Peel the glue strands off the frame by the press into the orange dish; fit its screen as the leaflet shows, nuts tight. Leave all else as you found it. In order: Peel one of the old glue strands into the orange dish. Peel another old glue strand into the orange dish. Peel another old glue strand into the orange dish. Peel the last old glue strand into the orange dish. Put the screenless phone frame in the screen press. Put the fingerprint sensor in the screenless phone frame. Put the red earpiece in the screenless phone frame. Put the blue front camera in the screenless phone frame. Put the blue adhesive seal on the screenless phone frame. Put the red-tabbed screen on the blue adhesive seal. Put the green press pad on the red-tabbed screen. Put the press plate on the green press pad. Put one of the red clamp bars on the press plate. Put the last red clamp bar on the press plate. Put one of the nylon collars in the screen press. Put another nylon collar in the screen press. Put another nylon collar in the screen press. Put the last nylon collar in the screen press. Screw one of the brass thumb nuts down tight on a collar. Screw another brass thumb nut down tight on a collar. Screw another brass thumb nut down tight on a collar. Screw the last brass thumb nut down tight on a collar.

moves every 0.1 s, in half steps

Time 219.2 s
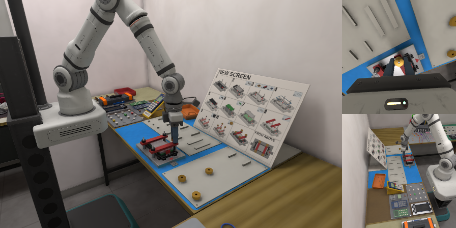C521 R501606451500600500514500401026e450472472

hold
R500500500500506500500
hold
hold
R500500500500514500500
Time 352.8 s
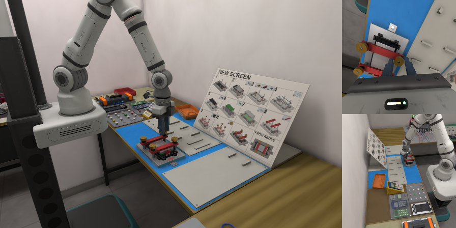C521 R491605467501600500542500591031e445466481

R500500500500378500500
R498500500500378500500
R498500500500378500500
R500498500500378500500
R500500500500378500500
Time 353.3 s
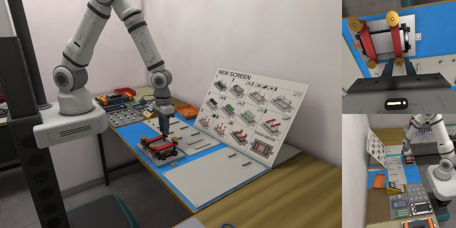C521 R491605467500600500442500581031e445466481

R500500500500378500500
R500500500500378500500
R500498500500378500500
R500500500500378500500
R500500500500378500500
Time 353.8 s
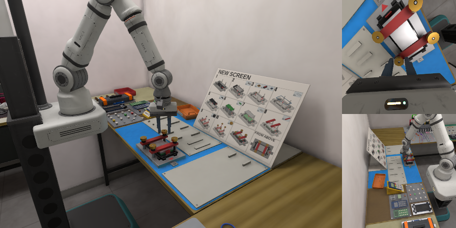C521 R491605467500600500400500491031e445466481

R500500500500378500500
R500500500500378500500
R500500500500386498500
R500500500500426498500
R500498500500468500500
